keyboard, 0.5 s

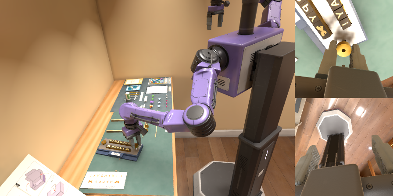R 414 231 1244, 0 100 0, 83 0 55, 94. L -134 660 677, 0 100 0, 84 0 55, 26. Base. Camera 729, -6 50 86, 99 11 0

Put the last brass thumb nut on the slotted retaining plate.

L> f11 x25
